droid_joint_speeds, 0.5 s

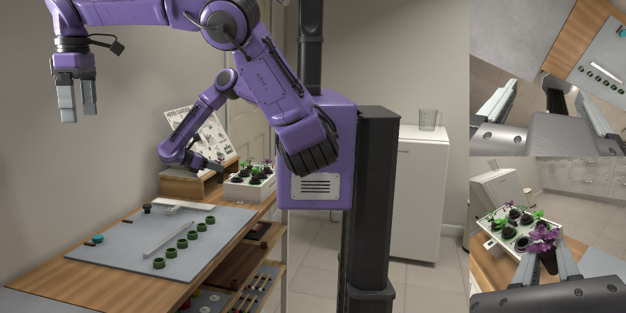R joints 116 42 12 83 -18 -133 37, 339 -515 165, -83 -42 -38, -45 89 0, 28. L joints 154 13 22 69 15 -110 51, 544 219 484, 0 0 -100, 0 -100 0, 94. Torso joints 822. Base. Camera 153 1105 613, 7 -97 -24, -100 -7 -1

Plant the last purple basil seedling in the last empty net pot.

[0.25, 0.57, -0.13, 0.17, -0.86, 0.01, -0.27, 0.75, -0.01, 0.00, 0.00, -0.01, 0.00, 0.00, 0.00, 0.00, 0.000, 0.000, 0.000, 0.000]
